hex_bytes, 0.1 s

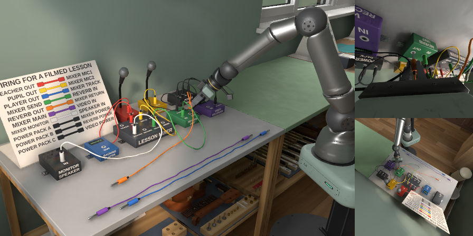R 83 605 1400, -64 76 13, -20 0 -98, 13. Base. Camera 687, 1 43 90, 100 -3 0

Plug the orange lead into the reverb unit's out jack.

814801811800800800FFF800800800
